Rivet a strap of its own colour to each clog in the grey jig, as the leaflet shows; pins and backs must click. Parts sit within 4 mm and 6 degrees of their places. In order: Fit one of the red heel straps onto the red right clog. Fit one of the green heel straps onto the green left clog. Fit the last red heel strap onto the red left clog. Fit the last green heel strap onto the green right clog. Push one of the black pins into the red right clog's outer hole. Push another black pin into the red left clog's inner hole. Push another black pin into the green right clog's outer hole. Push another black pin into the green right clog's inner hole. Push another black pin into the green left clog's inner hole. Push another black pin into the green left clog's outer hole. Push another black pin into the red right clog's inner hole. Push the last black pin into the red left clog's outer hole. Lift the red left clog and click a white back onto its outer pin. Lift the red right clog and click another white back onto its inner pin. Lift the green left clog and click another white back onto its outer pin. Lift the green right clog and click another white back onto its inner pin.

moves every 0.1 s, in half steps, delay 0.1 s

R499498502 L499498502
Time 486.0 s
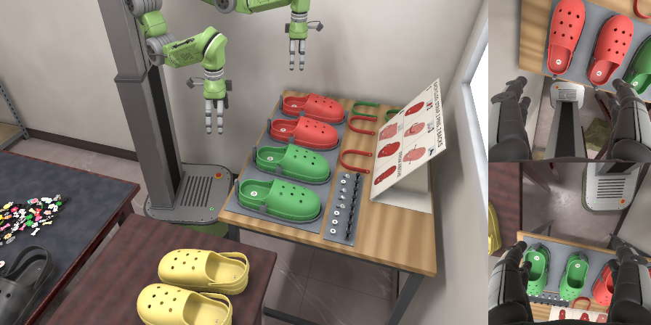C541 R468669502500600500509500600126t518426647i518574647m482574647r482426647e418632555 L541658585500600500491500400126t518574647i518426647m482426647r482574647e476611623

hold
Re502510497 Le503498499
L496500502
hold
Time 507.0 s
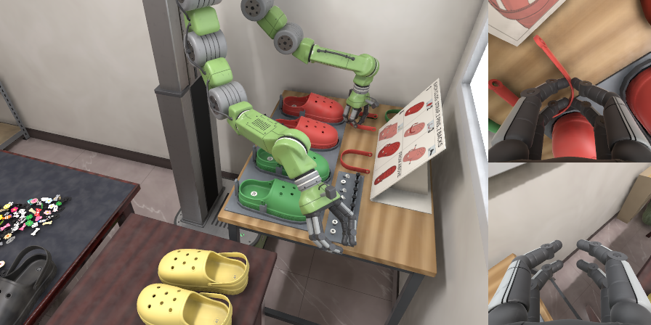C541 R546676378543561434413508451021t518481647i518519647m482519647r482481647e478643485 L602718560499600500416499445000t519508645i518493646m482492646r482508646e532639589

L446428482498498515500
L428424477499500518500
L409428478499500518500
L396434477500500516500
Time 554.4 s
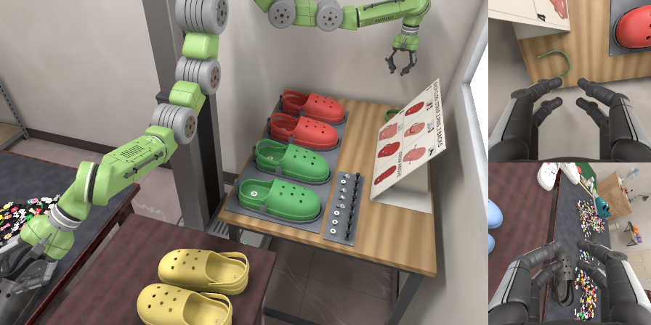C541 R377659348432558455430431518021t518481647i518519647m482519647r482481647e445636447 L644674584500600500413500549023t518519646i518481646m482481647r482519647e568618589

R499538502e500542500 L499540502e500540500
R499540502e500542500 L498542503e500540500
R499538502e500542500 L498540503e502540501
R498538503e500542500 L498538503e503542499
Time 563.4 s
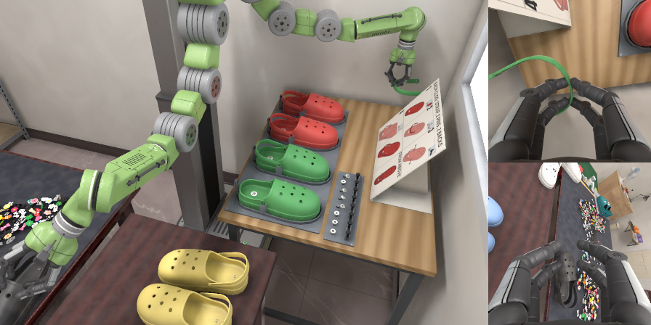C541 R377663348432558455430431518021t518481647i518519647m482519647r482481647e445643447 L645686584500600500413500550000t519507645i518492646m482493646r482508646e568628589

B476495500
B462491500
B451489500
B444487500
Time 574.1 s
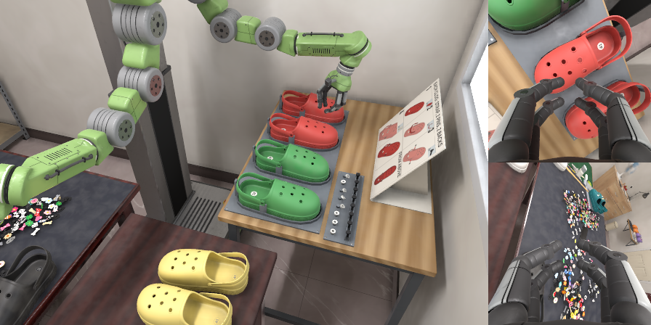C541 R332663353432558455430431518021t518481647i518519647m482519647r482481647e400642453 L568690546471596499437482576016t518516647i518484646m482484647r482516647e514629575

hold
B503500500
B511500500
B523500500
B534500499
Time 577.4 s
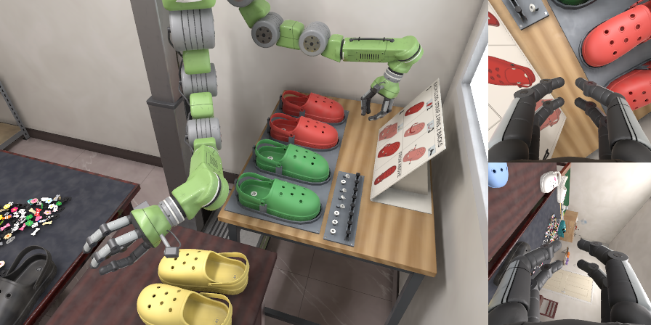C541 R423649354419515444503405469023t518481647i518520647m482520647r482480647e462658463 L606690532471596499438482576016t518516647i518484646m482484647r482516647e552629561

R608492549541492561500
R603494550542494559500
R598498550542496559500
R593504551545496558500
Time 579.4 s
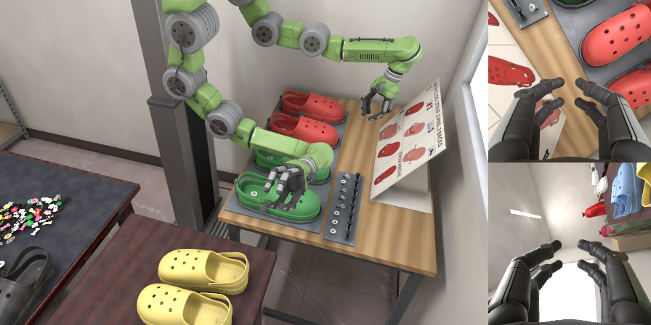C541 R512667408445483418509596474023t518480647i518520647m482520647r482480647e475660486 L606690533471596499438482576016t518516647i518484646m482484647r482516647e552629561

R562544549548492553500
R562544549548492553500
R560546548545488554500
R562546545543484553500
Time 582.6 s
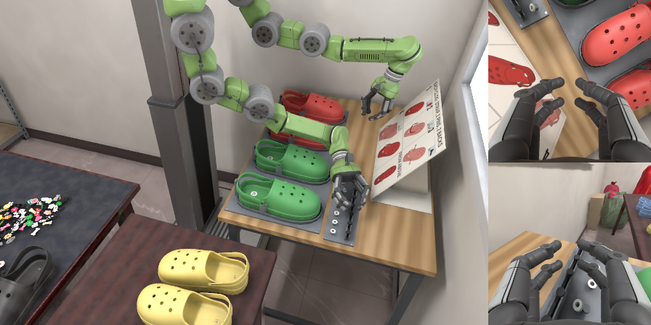C541 R573711439508531405400500492023t518480647i518520647m482520647r482480647e501652494 L606690533471596498438482576016t518516647i518484646m482484647r482516647e552629561

R500518500
R497514501502500501500
R497508501
R498504499
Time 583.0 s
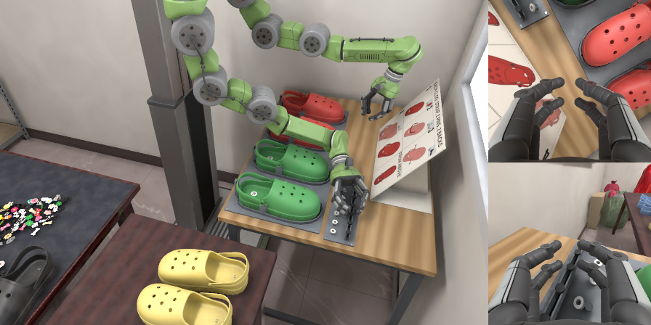C541 R573714438508531405400500492023t518480647i518520647m482520647r482480647e503653494 L606690533471596498438482576016t518516647i518484646m482484647r482516647e552629561

hold
hold
R497498501t500504500i500497500m500497500r500503500
Rt500506500i500495500m500494500r500506500
Ri500495500
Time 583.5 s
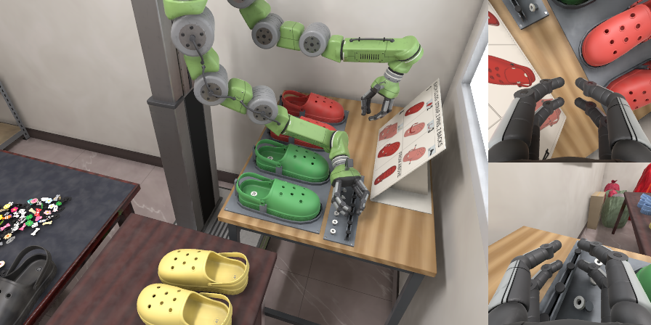C541 R573715438508531405400500492022t518481647i518520647m482520647r482480647e503653494 L606690533471596498438482576016t518516647i518484646m482484647r482516647e552629561

Rt500506500i500494500m500494500r500506500
Rt500506500i500494500m500494500r500506500
Rt500506500i500494500m500494500r500506500
Rt500506500i500494500m500499500r500501500
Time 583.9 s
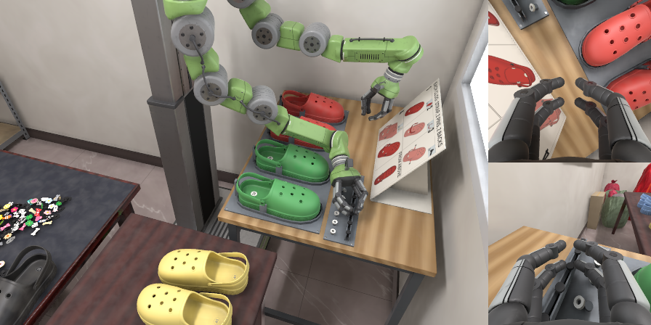C541 R573715438508531405400500492008t518489647i518513647m482514647r482487647e503653494 L606690533471596498438482576016t518516647i518484646m482484647r482516647e552629561

Rt500505500i500494500m500500499
Ri500494500r500500499
Rt500503498i500495498m500491497r500508497
Ri500496497m500490497r500509497
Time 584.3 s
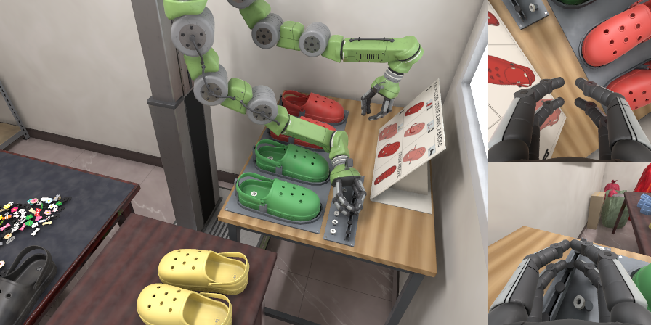C541 R573715438508531405400500492000t518494647i518508648m482514647r482487647e503653494 L606690533471596498438482576016t518516647i518484646m482484647r482516647e552629561

Ri500496497
hold
hold
R497490501
R497480501
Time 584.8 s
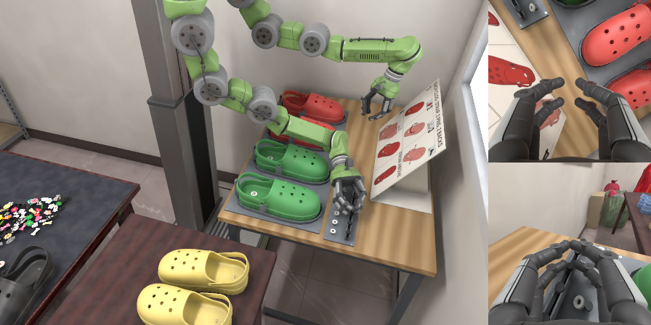C541 R573715438508531405400500492000t518494646i518507646m482513647r482488647e503653494 L606690533471596498438482576016t518516647i518484646m482484647r482516647e552629561

R498472499
R497466501
R488458509503502499500
R476456521509506501500
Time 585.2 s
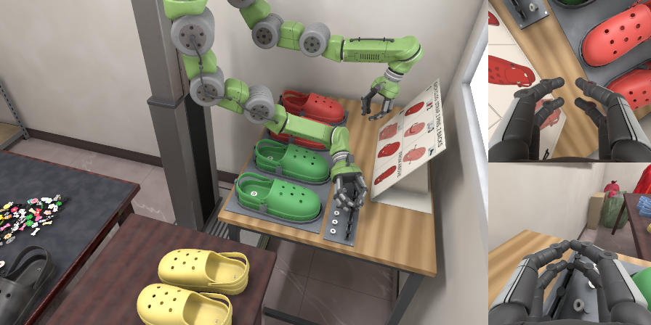C541 R573710439508532405400500492000t518494646i518507646m482512647r482488647e500653494 L606690533471596498438482576016t518516647i518484646m482484647r482516647e552629561

R461456540519510499500
R446456557529514498500
R431456576539518497500e445482507
R423458589544522495500e446480506
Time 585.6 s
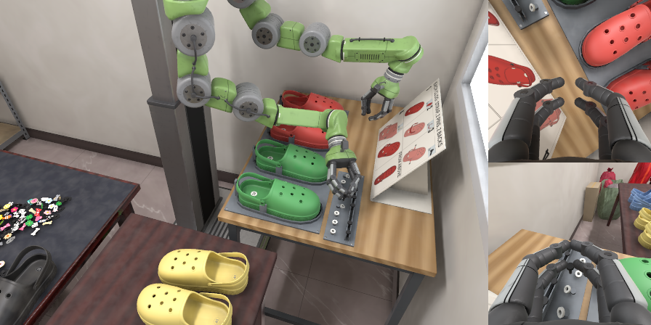C541 R566701447503544410400501497000t518494646i518507646m482512647r482488647e490650495 L606690533470596498438482576016t518516647i518484646m482484647r482516647e552629561

R423460597550526494500
R428464597552526493500
R434466598552524493500e463474497
R439468601553522492500e464486495
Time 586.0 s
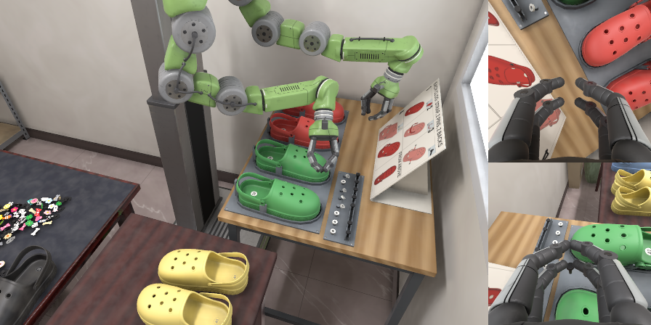C541 R550693467493572431401504514000t518494646i518507646m482512647r482488647e478644496 L606690533470596498438482576016t518516647i518484646m482484647r482516647e552629561

R448476602554520490500t500502499i500497498e465492493
R454486607557518489500e463498492
R458498612560516488500e463506492
R464510615560512488500e459512490
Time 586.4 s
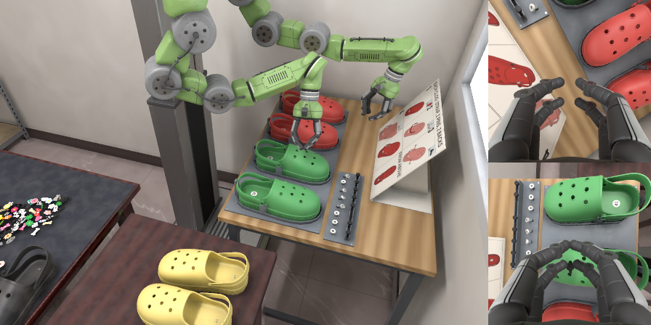C541 R538689490494594465404504528000t518494646i518507646m482512647r482488647e468643494 L606690533471596498438482576016t518516647i518484646m482484647r482516647e552629561

R470524612559508490500
R477536604553504492500
R484542583542500492500
R490540561532500493500
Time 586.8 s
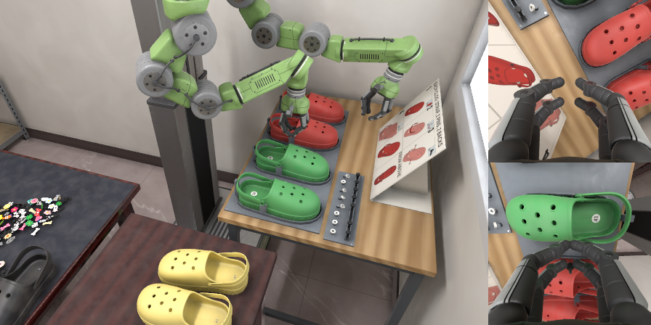C541 R532693514501600505406499534000t518494646i518508646m482512647r482488647e459647492 L606690533471596498438482576016t518516647i518484646m482484647r482516647e552629561

R493532535520500498500
R495524516510500499500
hold
R499504502
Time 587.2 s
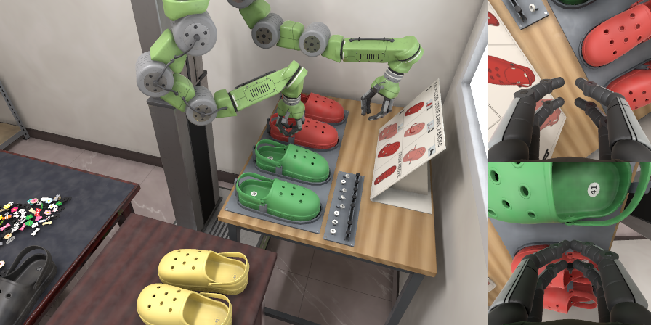C541 R531700523503598520406496533000t518494646i518508646m482512647r482488647e455651491 L606690533471596498438482576016t518516647i518484646m482484647r482516647e552629561

hold
hold
R497514501
R497530501
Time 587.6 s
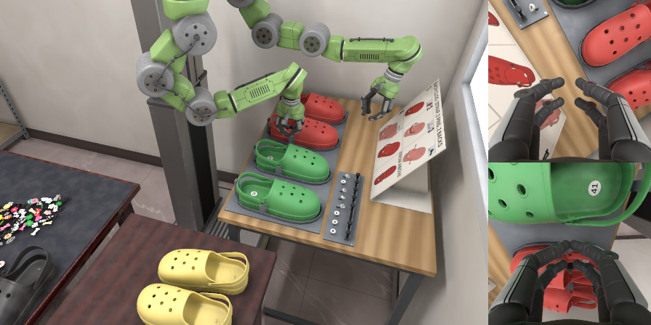C541 R531701524504598521406496533000t518494646i518508646m482512647r482488647e455652491 L606690533471596498438482576016t518516647i518484646m482484647r482516647e552629561

R497542501
R497546501
R497540501i500496499
R497530501
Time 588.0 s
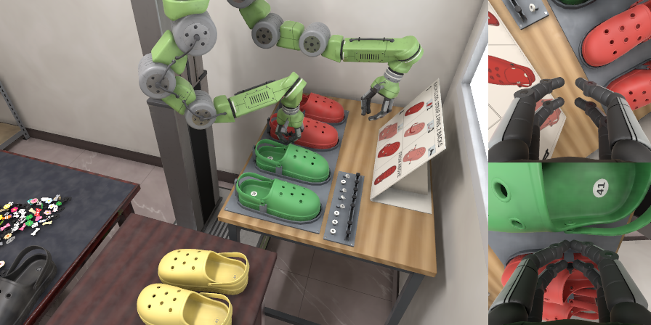C541 R531710524503598521406496533000t518494646i518508646m482512647r482488647e455654491 L606690533471596498438482576016t518516647i518484646m482484647r482516647e552629561

R497518501
R497510501
hold
hold
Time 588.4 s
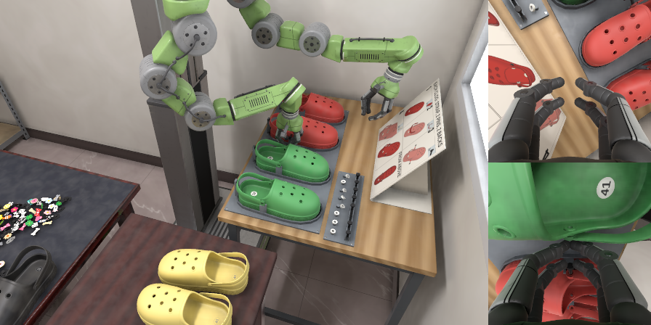C541 R531714524503598521406496533000t518494646i518507646m482512647r482488647e454656491 L606690533471596498438482576016t518516647i518484646m482484647r482516647e552629561

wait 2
R500500504
R500500507503500499500
R500500507506500497500
R500502504509502496500
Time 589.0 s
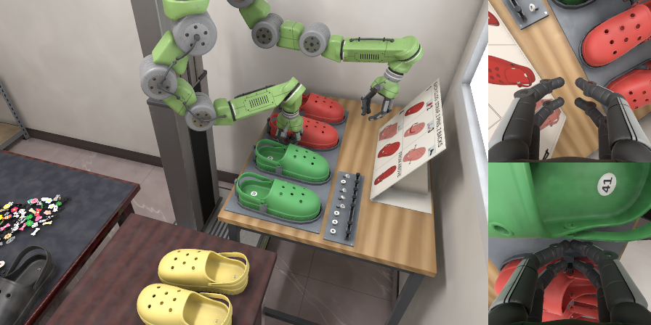C541 R531714525504597522406496533000t518494646i518507646m482512647r482488647e454656491 L606690533471596498438482576016t518516647i518484646m482484647r482516647e552629561

R500504504509502496500
R500502507509500496500
R499502509509500496500
R501502510
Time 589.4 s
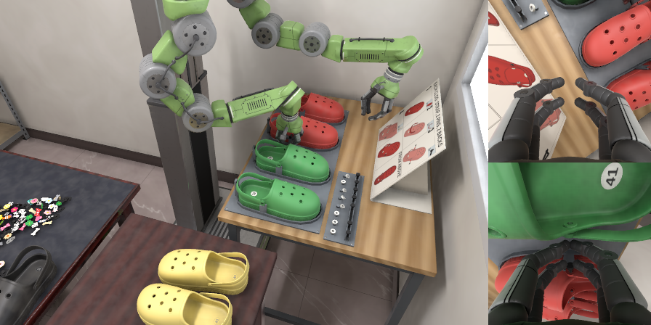C541 R532714526507596529406496533000t518494646i518507646m482513647r482488647e452657491 L606690533471596498438482576016t518516647i518484646m482484647r482516647e552629561

R503500511
R503498511
hold
R499498502
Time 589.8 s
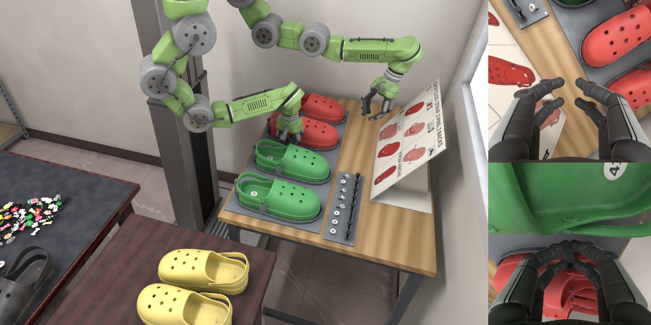C541 R532715528507595530406497534000t518494646i518507646m482512647r482488647e453657491 L606690533471596498438482576016t518516647i518484646m482484647r482516647e552629561

hold
hold
hold
R499500502
